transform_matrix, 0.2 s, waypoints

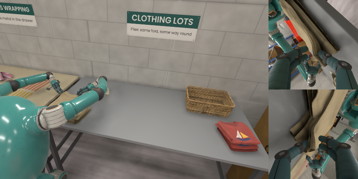R 550 -94 69, -57 68 -46, -61 1 79, 27, tips 0 -22 145, 12 21 146, -12 22 146. L 544 78 70, -48 -81 -35, 60 -1 -80, 27, tips 0 22 145, 12 -21 146, -12 -21 146. Base. Camera -439 -762 828, 84 17 -52, 22 -97 4
right matrix: -0.543 -0.613 -0.574 0.550 -0.734 0.014 0.679 -0.094 -0.408 0.790 -0.458 0.069; gripper: 0.027; thumb: 0.000 -0.022 0.145; index: 0.012 0.021 0.146; middle: -0.012 0.022 0.146
left matrix: -0.642 0.599 -0.479 0.544 0.593 -0.009 -0.805 0.078 -0.487 -0.801 -0.349 0.070; gripper: 0.027; thumb: 0.000 0.022 0.145; index: 0.012 -0.021 0.146; middle: -0.012 -0.021 0.146
base: 0.000 0.000 0.000

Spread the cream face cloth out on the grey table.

right matrix: -0.559 -0.635 -0.534 0.558 -0.698 0.013 0.716 -0.112 -0.448 0.773 -0.450 0.070
left matrix: -0.641 0.600 -0.478 0.555 0.593 -0.009 -0.805 0.092 -0.487 -0.800 -0.350 0.072; thumb: 0.000 0.023 0.145; middle: -0.012 -0.022 0.146
